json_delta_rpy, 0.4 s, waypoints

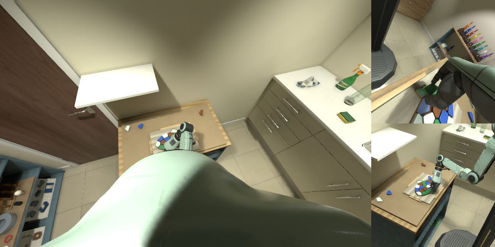R 437 38 80, 18 11 -98, -51 86 0, 22, tips 20 27 148, 20 82 150, 8 54 75, -13 52 67. Base. Camera 98 -11 986, 52 -9 -85, -17 -99 0

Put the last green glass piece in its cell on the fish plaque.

{"arm": {"position": {"x": 0.1, "y": -0.3, "z": -2.7}, "rotation": {"roll": -0.4, "pitch": 0.0, "yaw": 0.3}, "grip": 0.06, "thumb": {"thumb_x": 0.5, "thumb_y": 7.1, "thumb_z": -1.3}, "index": {"index_x": 0.9, "index_y": -7.2, "index_z": -1.3}, "middle": {"middle_x": 0.0, "middle_y": -0.8, "middle_z": 0.7}, "ring": {"ring_x": 0.0, "ring_y": 0.1, "ring_z": 0.0}}}
